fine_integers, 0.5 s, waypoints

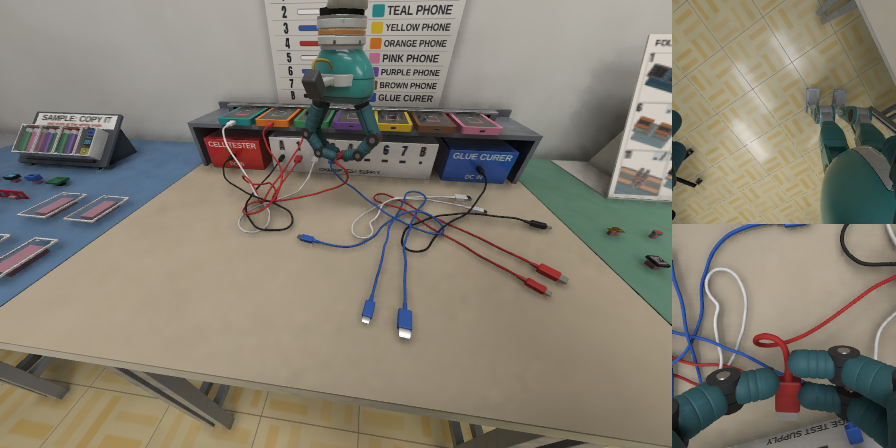R 410 -324 101, 0 -1 -100, 94 34 -1, 7, tips 0 -12 129, 12 10 129, -12 15 131. L 346 331 490, 0 0 -100, 0 -100 0, 126, tips 0 75 145, 12 -74 147, -12 -74 147. Base. Head -46 39. Camera 168 -61 254, 54 -56 -63, -72 -70 0
41030,-32359,10125,18035,25692,-149,729,0,-1153,12886,1151,1025,12933,-1151,1548,13079,34595,33054,49034,-31403,-1,3,12610,0,7515,14544,1151,-7408,14653,-1151,-7407,14653,0,0,0,-8005,6823

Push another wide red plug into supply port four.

43521,-36582,12622,13035,28302,-622,55,0,312,11889,1152,-21,12312,-1151,41,12291,34599,33053,49032,-31402,-1,4,12610,0,7515,14544,1152,-7408,14653,-1152,-7407,14654,-3,-1,-1,-7982,6823
